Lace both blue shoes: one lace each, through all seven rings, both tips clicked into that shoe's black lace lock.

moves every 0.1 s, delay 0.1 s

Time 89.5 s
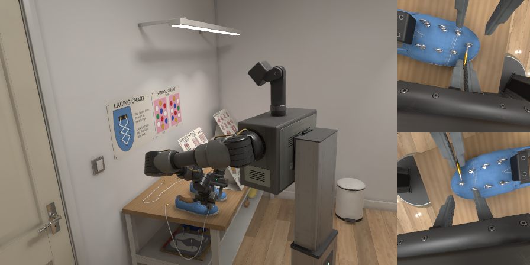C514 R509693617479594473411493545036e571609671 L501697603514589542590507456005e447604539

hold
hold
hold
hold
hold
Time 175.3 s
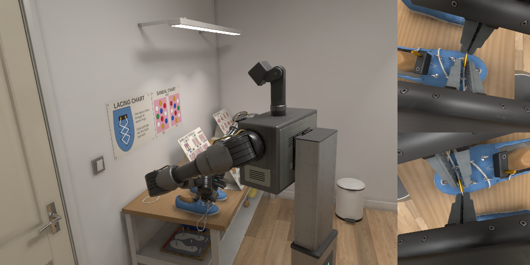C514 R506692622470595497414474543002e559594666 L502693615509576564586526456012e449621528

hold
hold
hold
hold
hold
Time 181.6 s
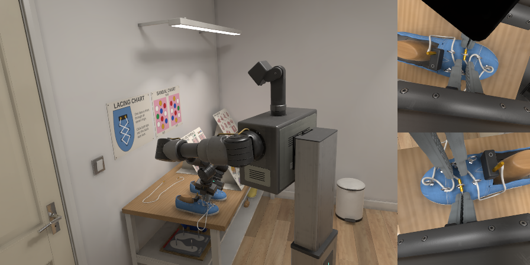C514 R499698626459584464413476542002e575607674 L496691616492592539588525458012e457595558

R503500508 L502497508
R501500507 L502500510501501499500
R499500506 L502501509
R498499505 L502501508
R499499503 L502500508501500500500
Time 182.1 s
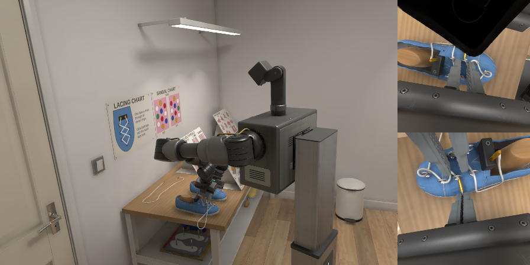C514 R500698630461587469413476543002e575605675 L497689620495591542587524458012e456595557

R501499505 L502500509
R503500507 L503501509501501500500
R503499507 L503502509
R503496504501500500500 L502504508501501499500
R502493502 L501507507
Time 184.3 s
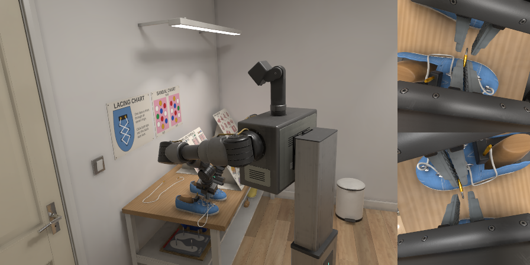C514 R501695633462588471413476543017e577601676 L498694627497590543587524457005e460600560

R490486514496495497500e490485498 L498480495
R467485502493490494500e462486480 L499479494500500499500
R448486491490487492500e440492462 L498479494
R444488486489488491500e433494449 L497481494500500498500
R448489486490489491500e434497438 L497482494
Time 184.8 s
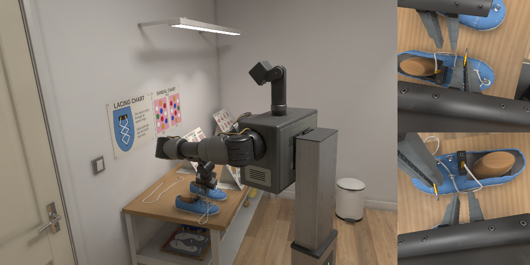C514 R489689635473586456406488533017e566597671 L498684624497590544587524457005e457594558

R457491485492490493500e443503434 L499482495
R464495484494492495500e455516434 L500481495499500499500
R472501484496495497500 L500475494499500498500
R483508488498497499500 L497465491499500497500
R492512492 L494454488499500495500e488463482
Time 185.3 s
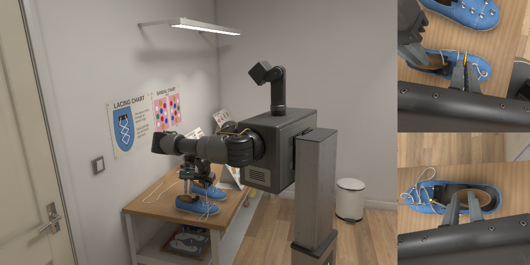C514 R470686628489582444402500520017e539601641 L497674622500590543588521457005e454586556

L492444485499501493500e486456474
L492437484499501492500
L489434482499501491500
L488434482498500491500
L489436483498500491500
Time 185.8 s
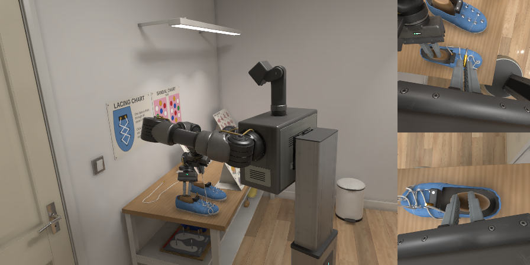C514 R469688627489582444402500519017e538606635 L493646614511590542589510456005e448567542

L492445486498501492500
L494459490499501494500
L495476494
L497489497e501490493
L498497500500500499500
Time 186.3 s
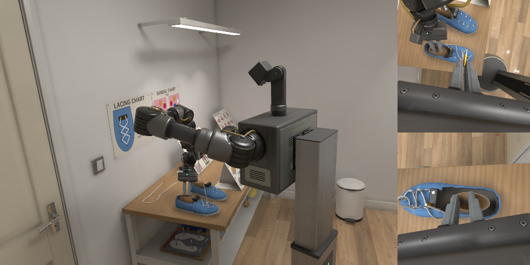C514 R469688627489582444402500519017e538606635 L490625608519590540589501455005e445554528

hold
hold
L499500500
hold
L499500500
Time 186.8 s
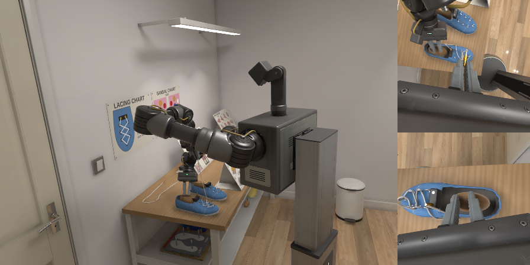C514 R469688627489582444402500519017e538606635 L490625608520590540589500455005e445553528

L498500500
hold
hold
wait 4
L492507490
L484515478
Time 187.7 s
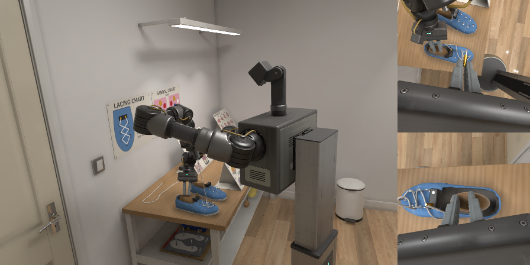C514 R469688627489582444402500519017e538606635 L489625608520589540589500455005e445553528

L474526464
R500502500 L469532455
R503494506 L466539451
R506482513500501500519 L467544451e490531445
R509464519503503500500 L471549453e494531448
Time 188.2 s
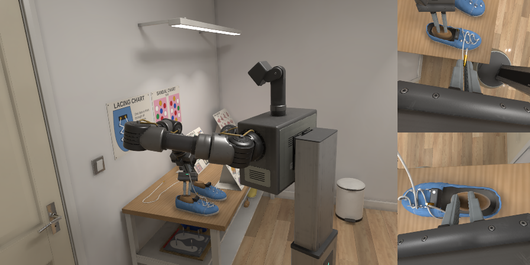C514 R469687628489582444402500519017e538605636 L476639589520589540589500455005e438563509

R512450517506504499500 L475551457
R512439510509505498500 L479555460
R509434503510505497500 L480559464
R507432499511506497500 L481564468
R507434498511506497500 L484566474
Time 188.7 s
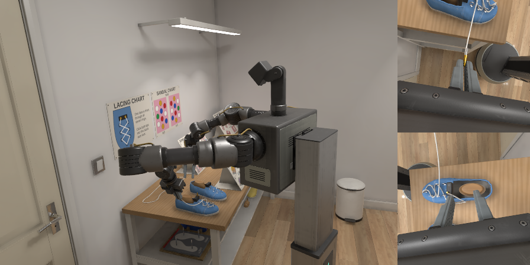C514 R474664634487588453403500526036e545578652 L465663572520590540589500455005e437580487

R516440494512507498500e518439504 L490565483e503532495
R527452489513507498500 L496557496
R537483483513508498500 L501538521
R539517482513508498500 L504518545
R528547488512508499500 L508504563503501501500
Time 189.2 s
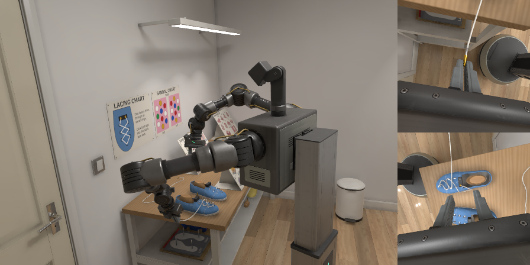C514 R485641628486596477408496539036e554552655 L461692569520589540589500455005e438596487

R515561496511507500500 L514501567508503500500
R507568500511507499500e479536490 L526504560517507500500
R506568498511507499500e477540486 L536506551525510500500
R505563497511507500500e478539483 L537506539524510500500
R506559497510507501500e484545488 L532504533518507500500
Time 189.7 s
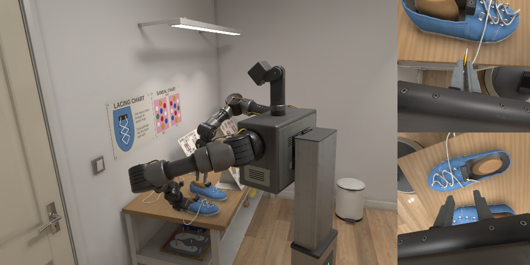C514 R492671626486599497413489548036e548565654 L472694597525578557584511447005e439605505

R504545500508505501500e490541492 L522503527510503500500
R504532502505503500500 L516504522
R502516502 L508502513
hold
L500499499
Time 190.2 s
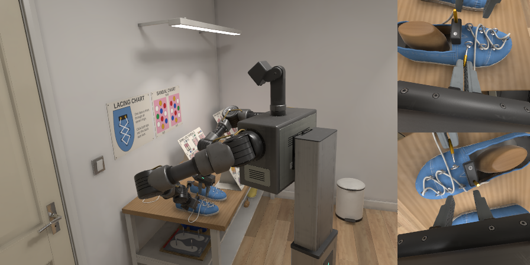C514 R493688626485599507416484552036e543582649 L481696608528571565582517446005e442615511

hold
R500500500
hold
hold
R500501500 L501500500
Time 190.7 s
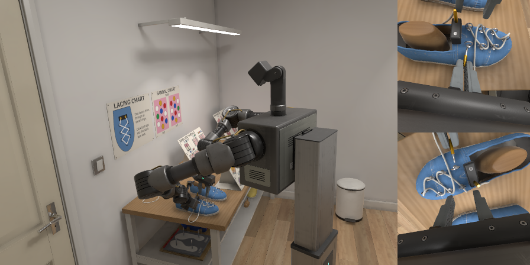C514 R493688626485599508416484552036e543582649 L481696607528571565582517446005e442615511

R500500500
L501500500
R500500501
hold
hold
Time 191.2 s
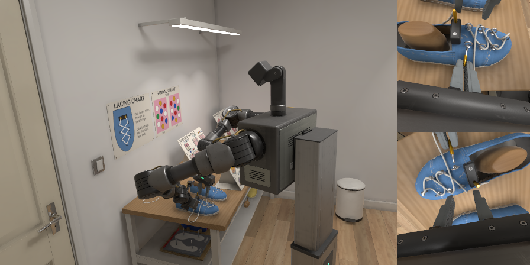C514 R493688626485599508416484552036e543582649 L481696607528571565582517446005e442615511

R500500499500500500473 L502500502502501499500
L503501505503501499500
R499500498 L504501506503500499500
R498501497501501500500 L505500507502499499500
R497502493 L506498507502499499500
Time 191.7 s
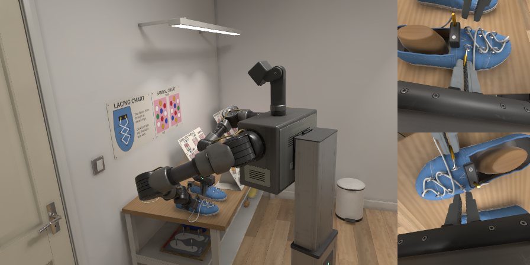C514 R493688625485599508416484552009e543582649 L482696609529568567582518446005e443616511

R496503490 L506498507502499499500
R494504487502500500500e493508488 L505498506502500499500
R492506485e491516486 L504498505502500499500
R493508487502500500500 L503498504502500499500
R495509492501501500500 L502500503502500499500
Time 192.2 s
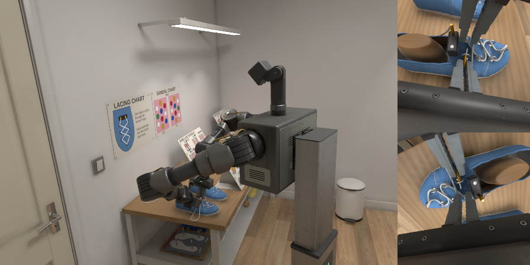C514 R490690620486598510417482552009e539585644 L484695612530566569583518447005e444618513

R497508497 L501499502
R499506499e500511499
R500503500
R500501500500500500491
hold
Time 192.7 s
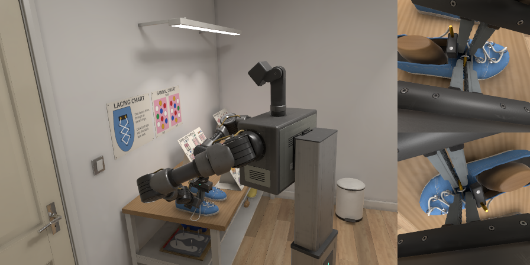C514 R489693618486598511417482553009e539591642 L485695613531564570583518447005e444619513

R500500500
hold
hold
hold
L501500500500500500510
L501500500500500500505
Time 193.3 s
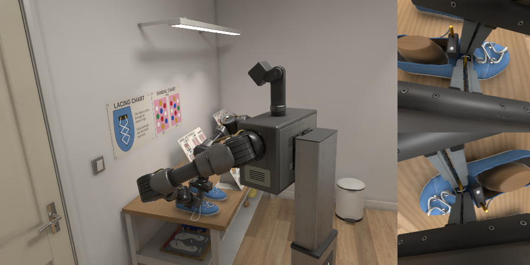C514 R489693619486598511417482553002e538591642 L485695613530564570583518447005e444619513

hold
hold
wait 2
R501500500 L499498498501500499500
R501500501501500499500 L498495495503501497500
R502499502504500498500 L497492491506501496500
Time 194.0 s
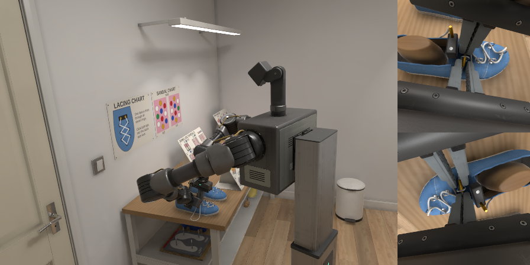C514 R489693619486598511417482553002e538591642 L485695613531564571583518447009e444619512

R502498504507499496500e495504489 L495489488509502495500
R504496505508499495500e494506488 L497488490508501495503
R505495507508500495500 L499488495
R505495507507500497500 L504490503500499499500
R504495508 L505491507498498501500
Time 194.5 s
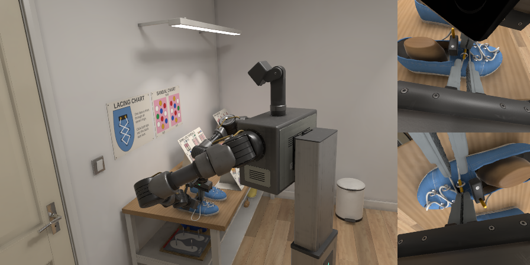C514 R490692620492598520415482550002e536592638 L483690609536554576583518448012e444619504

R504496506 L507494509496497501500
R504495505 L507494509496497501500e498493513
R504495505 L506494509496497501500
R504495506 L506494508496497502500
R505495506495499501500 L506495508496497501500
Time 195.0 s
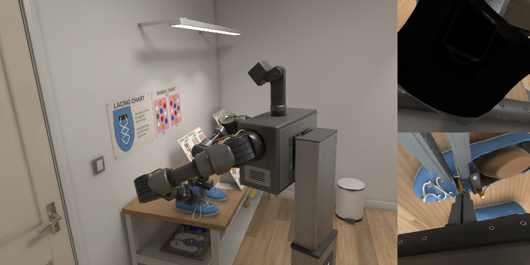C514 R492690624493597524415481550002e537590639 L486687613532558575585516451012e443617509

R505493506487496505500 L506494509496497501500
R505491505480494509500 L507495509496498501500
R504489504476493511500 L507495510496497502500
R503493502474493512500 L506496510496497502500
R500500501473493512500e550519546 L506497509496497501500
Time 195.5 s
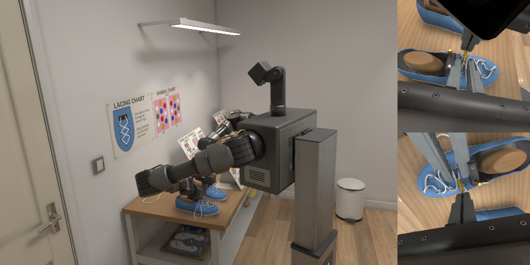C514 R494686626483598502414484548002e549588657 L489684617527564572587515454012e443614515

R498506500473493512500 L505501508496498501500
R497507499473493512500 L504507508498499500500
R498506500479495511500 L502509506
R499503500488497507500 L502506503
L501501500500500500487
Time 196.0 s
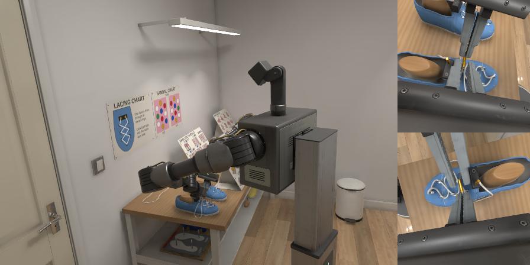C514 R494688626467585460411486544002e570600673 L491686621524568570589514456012e444614522

R499500498499500500500
hold
hold
hold
hold
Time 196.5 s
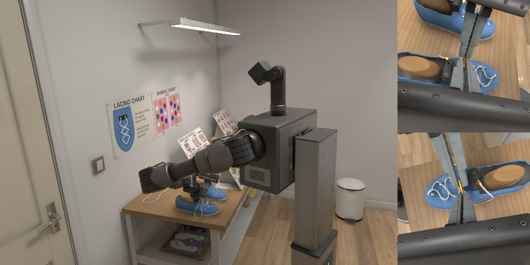C514 R494688626465583456411486544002e571602673 L491686621524568570589514456005e445615522

hold
hold
R500500500500500500515
L501500500
hold
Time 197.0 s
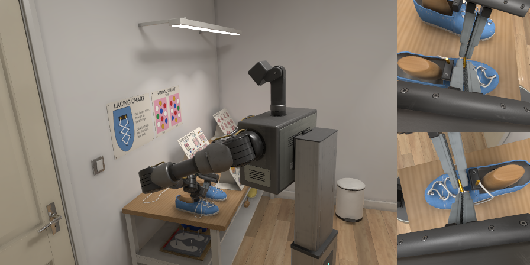C514 R494688626465583456411486544002e571602673 L491686621524568570589514456005e445615522

hold
R500500500
hold
R502498505 L499497499500500501500
R506494514 L497491498499501501500
R497491518499496498500 L496487496499501502500
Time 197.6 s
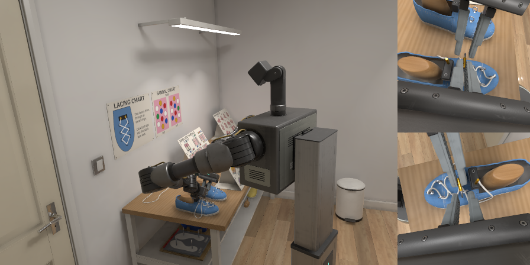C514 R494688626465583456411486544017e571601673 L492686621524568570588514456005e445614522

R476493513498490496500 L496484496498502502500
R459495505497487494500 L497486496498502502500
R454497499496487493500e435490447 L495487496499502502500
R457498498496488493500e438494436 L495490495499502501500
R462500494498490495500 L496486495498502502500
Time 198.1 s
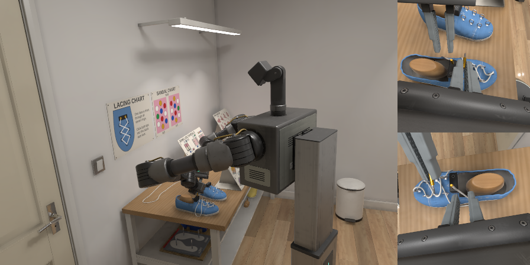C514 R480685631480582447404496529017e556597663 L489679619524570567587516453005e442608521

R468504488499493497500 L497480494497503504500
R479509487499496499500 L498472491495506507500
R489513491 L497465487492510511500e494453510
R497511497 L498459481488514516500e498437520
L501454477485518520500e504426527
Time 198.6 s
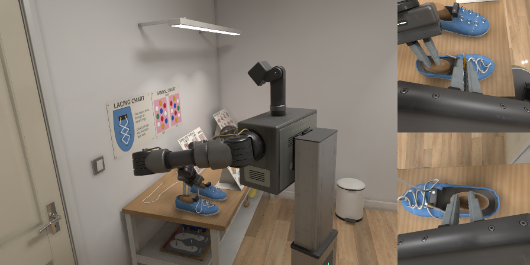C514 R469687627489582444402500520017e537606634 L487668615522576561581521445005e440596522

L501451476483520523500
L499453476482519523500
L498462480485516519500
L499472485489511514500
L499485491494507508500
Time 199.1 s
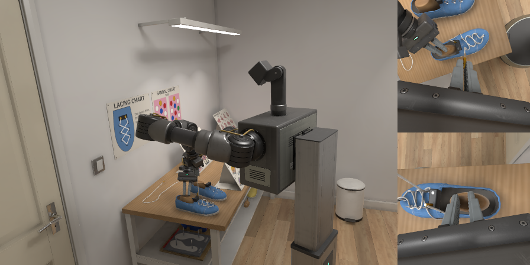C514 R469688627488582443402500520017e537607633 L487645603505594534550527418005e445562535

hold
hold
hold
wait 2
L500500501
R502500503 L499505499498501502500
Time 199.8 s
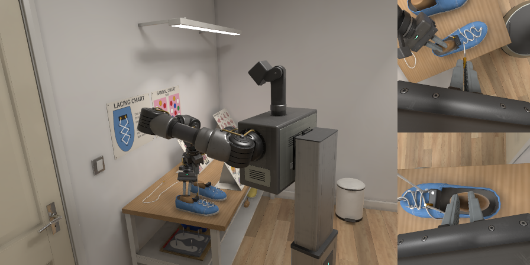C514 R469688627488582443402500520017e537607633 L487643601502595531545527415005e447556537

R506491510 L497517495495505506500
R511481517500501501519 L496529491492510511500
R517472520500503505500 L495537488490513515500
R523468518500505508500e542469571 L495539487488514516500e518511538
R530469516500506511500e561488576 L495541486488514517500e520514541
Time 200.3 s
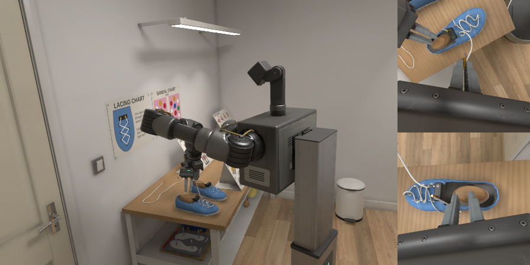C514 R472683632486582444402498522024e542598645 L485653598493597523532524408005e450559545

R539477514500507514500e576512573 L494542487487515518500
R547486514500508516500e590528565 L493544488487516519500
R550499515500509517500 L493537504488514517500
R549510515499510518500 L495529522490512515500
R539517510499508515500 L497516537493508510500
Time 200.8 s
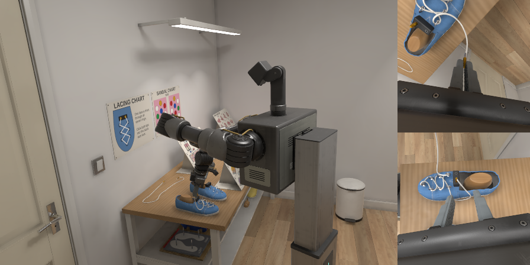C514 R491673639460576448409475533036e579603677 L482673594468595507503509400005e463570565

R525517506499506510500 L500506544496505506500
R510511502499503505500 L500499546498503503500
R503506500 L499500544499502502500
L499505533500502501500
L500511521500501501500
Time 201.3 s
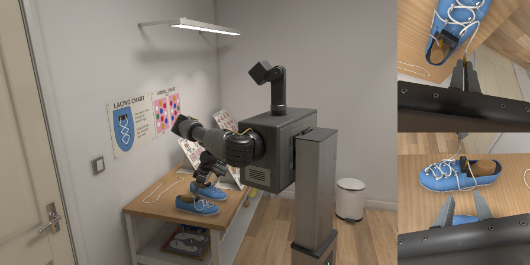C514 R502679642444568452418462541036e600612682 L482677614459591503493500400005e479575579

L501510509
hold
hold
L500500499
hold
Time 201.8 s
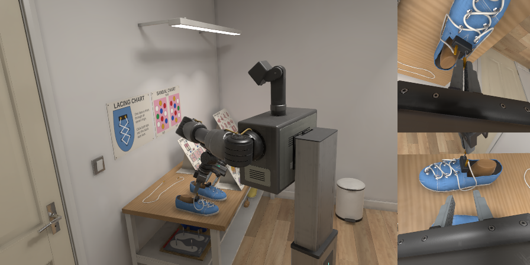C514 R503679642444568452417462542036e601612682 L482680620458591503492500400005e482579581

hold
hold
R500500499 L500500499
hold
hold
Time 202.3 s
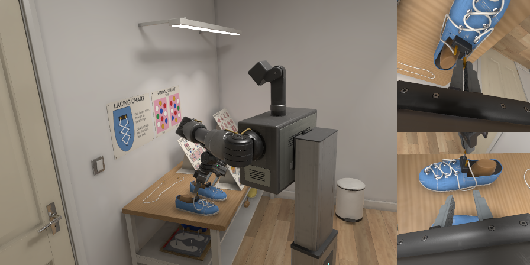C514 R503679642444568452417462542036e600612682 L482680620458591503492500400005e482579581

hold
hold
L499501499
L498502499
L498504499500501499500
L499504499
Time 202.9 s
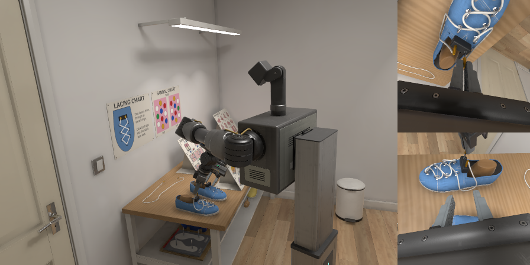C514 R502679642444568452417462542036e600612682 L481681619458591503492500400005e482579581

L500506499
L500507500
L500508500
L501509500
L501510500
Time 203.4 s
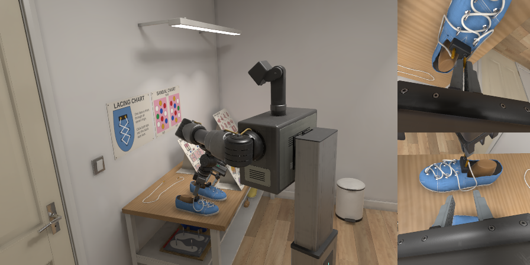C514 R503679642444568452417462541036e600612682 L481683619458591504491500400005e482581581

L501509500
R499500500 L500508500
R499500500 L500508500
hold
hold
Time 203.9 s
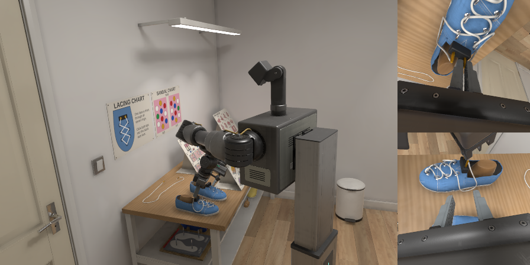C514 R502679641444568452417462541036e600612682 L481686619458591503492500400005e482583581

L501502500
L501500500
L501498500
L501497500
L501496499
hold
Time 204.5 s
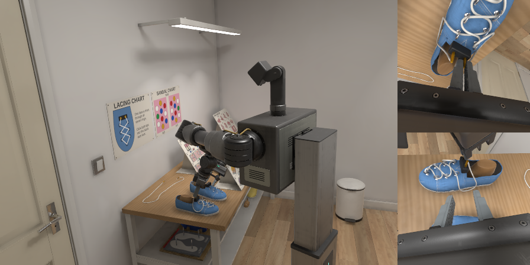C514 R502679642445568452417462542036e600612682 L481685619459591503491500400005e482582581

hold
hold
L501502500
L501505500
hold
L500505500500500500500
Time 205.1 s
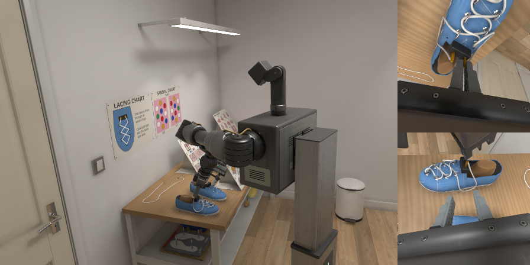C514 R502679642444568452417462541036e600612682 L481685619458591503492500400005e482583581

L500502500
L500500500500500500510
L500499500500500500508
hold
hold
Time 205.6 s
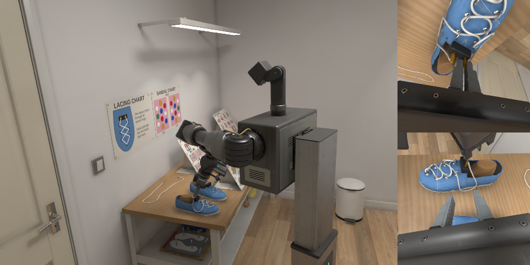C514 R502679642445568452417462542036e600613682 L481685619458591503492500400005e482583581

L501498499
L503487499
L505473499501498499500
L506464499505489498500
L505466499509478497523
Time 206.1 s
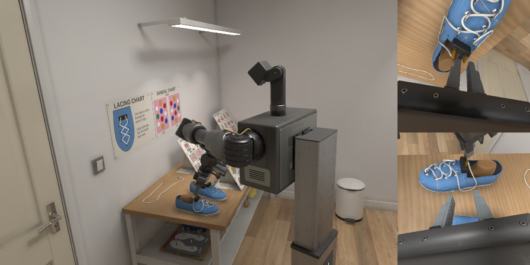C514 R502679642444568452417462542036e600612682 L482681619458591503492500400013e482579581

L503479498513466496500e496485496
L502492499516458495500e497491497
L501501499517454494500
L501502500517454494500e494501496
L501502499516453495500
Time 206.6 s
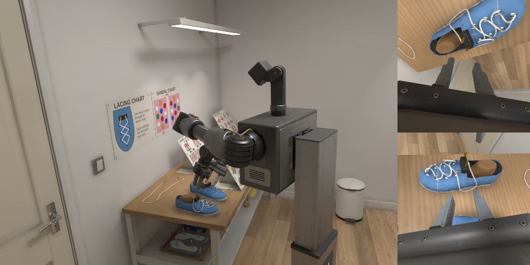C514 R502679642444568452417462542036e600612682 L484672619464593502547520414036e479572578

R500498500502498499500 L502502498516453495500
R500491503512493494500 L502502498515452495500e491503494
R500484506523485490500 L501503499515452495500e492500494
R499480509530476489500 L500502499514453495500
R502483511531468490500 L501503498513452495500e492503494
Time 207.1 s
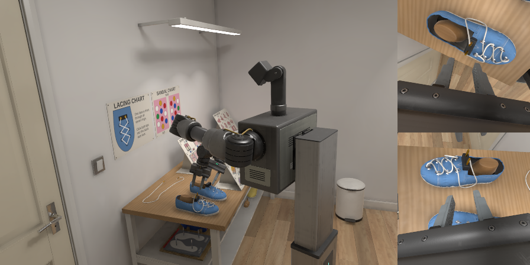C514 R502676643453577457412462528036e594605683 L485673618471596501594528480036e475574576

R502486512529461494500 L501502498512452495500
R503491513525456496500 L502502499511452495500e492505494
R504496513521453498500 L502502499510451495500e492503494
R502497513518453499500 L502502500509451495500e495502496
R502500512516453500500 L502502499509451496500
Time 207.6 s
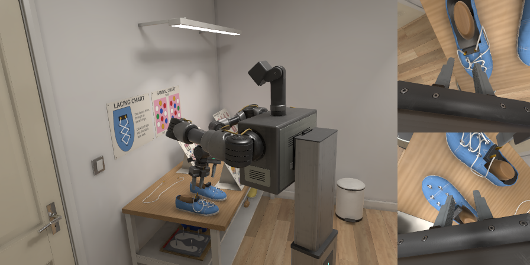C514 R503671648480595476412472462036e573584677 L485674618479598500583518553036e471576573

R501501512514452501500 L502503499508451496500e494506495
R501502511512452501500e481480485 L501502499507451496500e495503495
R501503510511451501500 L501502499506451495500e493503494
R501504509509451501500 L502501499506451495500e495501495
R500506508507450500500 L501502499505450496500
